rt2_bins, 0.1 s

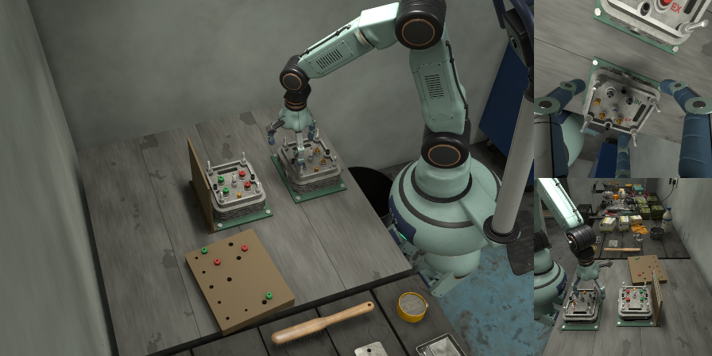R 300 -222 145, -1 1 -100, -14 -99 -1, 116, tips 0 -66 147, 57 33 147, -57 33 147. Base. Camera 791 884 1287, -24 -64 -73, -94 34 1

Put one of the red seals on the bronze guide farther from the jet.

0 133 134 128 128 128 128 74 128 130 128 126 127 128 130 127 128 128 128 128
